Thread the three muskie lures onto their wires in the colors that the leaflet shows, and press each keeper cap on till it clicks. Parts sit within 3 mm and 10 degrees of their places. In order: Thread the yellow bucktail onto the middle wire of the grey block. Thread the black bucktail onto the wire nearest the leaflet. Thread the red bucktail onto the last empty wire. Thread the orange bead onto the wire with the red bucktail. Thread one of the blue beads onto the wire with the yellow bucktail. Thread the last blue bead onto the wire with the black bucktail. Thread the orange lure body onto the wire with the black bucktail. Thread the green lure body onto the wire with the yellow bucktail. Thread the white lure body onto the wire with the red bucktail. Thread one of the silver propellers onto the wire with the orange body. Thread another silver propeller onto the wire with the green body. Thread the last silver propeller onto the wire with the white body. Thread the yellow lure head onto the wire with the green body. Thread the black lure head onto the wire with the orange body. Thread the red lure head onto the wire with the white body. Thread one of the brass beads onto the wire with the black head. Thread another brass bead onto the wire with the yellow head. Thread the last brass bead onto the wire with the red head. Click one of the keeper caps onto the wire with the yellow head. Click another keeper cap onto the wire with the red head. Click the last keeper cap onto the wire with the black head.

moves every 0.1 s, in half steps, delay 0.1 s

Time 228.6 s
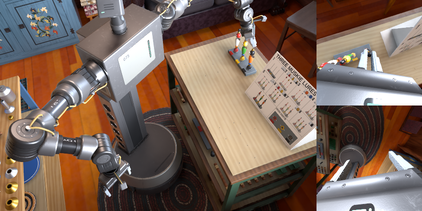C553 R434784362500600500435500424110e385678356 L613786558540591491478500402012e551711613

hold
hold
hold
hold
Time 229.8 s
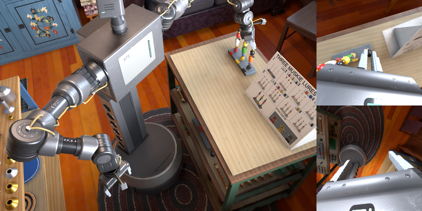C553 R434784362500600500435500424110e385678356 L614790558539592492479500402012e552712612

hold
L498504501
L498510501
L500512500
L500512500
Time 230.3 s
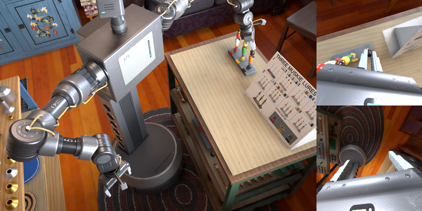C553 R434784362500600500435500424110e385678356 L614790558540591492479500402012e552712612

L500514500
hold
L500508500
L500504500
L500500500
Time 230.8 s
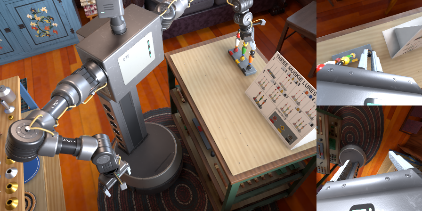C553 R434784362500600500435500424110e385678356 L614790558540591492479500402012e552712612

L500496500
L500494500
hold
hold
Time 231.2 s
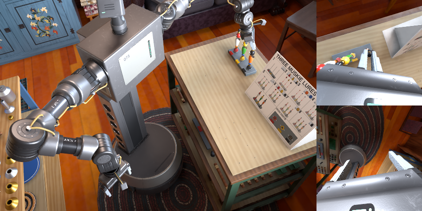C553 R434784362500600500435500424110e385678356 L614790558539592492479500402012e552712612

L500496500499500498513
hold
hold
L498500499
hold
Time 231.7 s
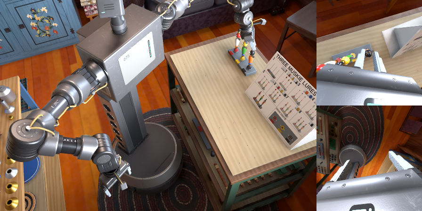C553 R434784362500600500435500424110e385678356 L614790558540591492479500402025e552712612

hold
hold
hold
L500494500
L501488502
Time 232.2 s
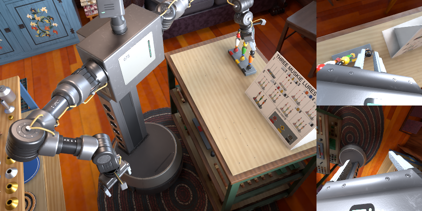C553 R434784362500600500435500424110e385678356 L614790558540591492479500402025e552712612

L499478504
L495470510
L481464535e467486529
L469462562500500500540
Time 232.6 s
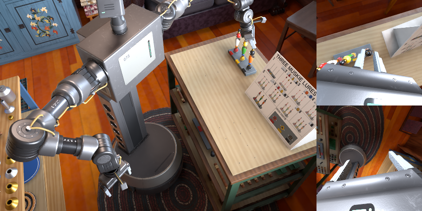C553 R434784362500600500435500424110e385678356 L613785560540591491479500402025e549710615

L456458576500500500540
L449454574500500500540
L443446547500500500540
L442442507500500500540
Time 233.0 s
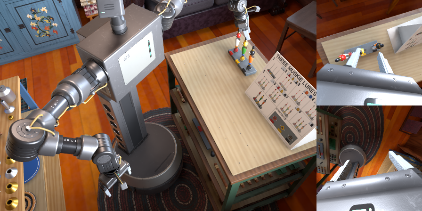C553 R434784362500600500435500424110e385678356 L604776575540591492479500402065e534703624

L451448463501500502538e494470500
L465458427e532466480
L478474415e557478466
L488484420e564498462
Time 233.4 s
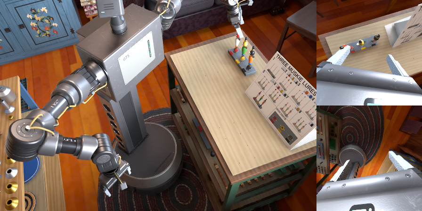C553 R434784362500600499435500424110e385678356 L594766566540591492479500402110e537698622

L495490441e553510469
L495496464
L497498484
hold
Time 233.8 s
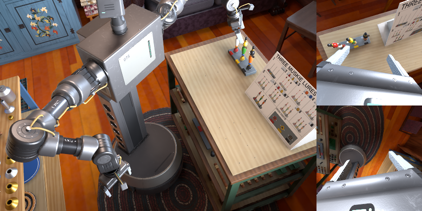C553 R434784362500600500435500424110e385678356 L593764555539592492479500402110e545700617

hold
hold
hold
hold
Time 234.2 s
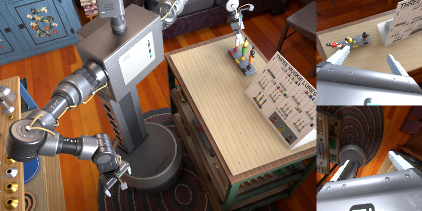C553 R434784362500600500435500424110e385678356 L593764555539592492479500402110e545700617

hold
hold
hold
hold
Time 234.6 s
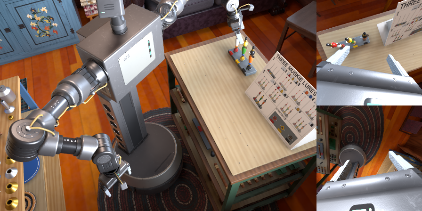C553 R434784362500600500435500424110e385678356 L593764555539592492479500402110e545700617

hold
hold
hold
hold
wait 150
done
